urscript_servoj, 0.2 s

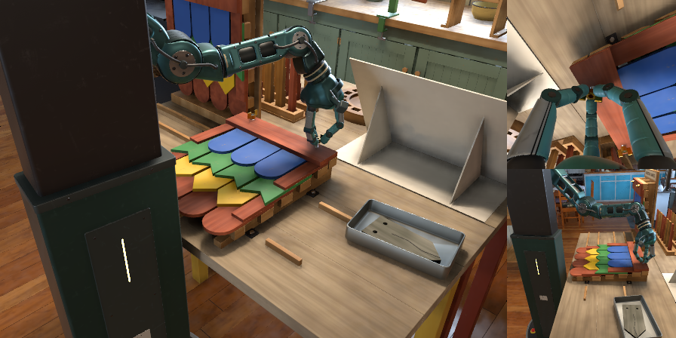R joints 105 40 58 -22 -64 -145, -106 -541 107, 0 -1 -100, 73 68 -1, 12, tips 0 -14 152, 11 6 151, -15 9 152. Torso joints 758. Base. Camera -787 204 633, 66 -53 -53, -62 -79 1
servoj([1.8367, 0.7007, 1.0101, -0.3871, -1.1162, -2.5243])
rq_move(234)
set_thumb([0.000, -0.014, 0.152])
set_index([0.011, 0.006, 0.151])
set_middle([-0.015, 0.009, 0.152])
set_torso([0.758])
set_base([0.000, 0.000, 0.0000])

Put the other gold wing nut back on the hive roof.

servoj([1.8366, 0.6968, 1.0016, -0.3885, -1.1102, -2.5203])
rq_move(231)
set_thumb([0.000, -0.015, 0.152])
set_middle([-0.016, 0.009, 0.152])
set_base([0.000, 0.000, -0.0004])
